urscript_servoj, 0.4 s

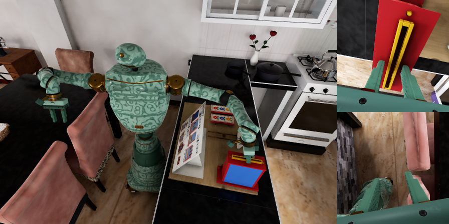R joints 55 99 -23 136 -114 112 5, 310 -381 365, 33 0 -94, 0 -100 0, 46. L joints 66 78 -52 80 -152 119 37, 418 629 248, 5 25 -97, -99 17 -1, 32. Torso joints 446. Base. Camera 980 252 1071, -73 -5 -68, -6 100 -1
servoj([0.9519, 1.7284, -0.3929, 2.3704, -1.9886, 1.9498, 0.0933]) # right
rq_move(149) # right
servoj([1.1500, 1.3653, -0.9132, 1.3897, -2.6592, 2.0759, 0.6424]) # left
rq_move(180) # left
set_torso([0.446])
set_base([0.000, 0.000, 0.0000])

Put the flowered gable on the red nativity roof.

servoj([0.9514, 1.7273, -0.3910, 2.3712, -1.9895, 1.9518, 0.0939]) # right
servoj([1.2515, 1.4004, -0.9551, 1.4155, -2.6944, 2.2056, 0.3665]) # left
set_base([0.000, 0.000, 0.0002])
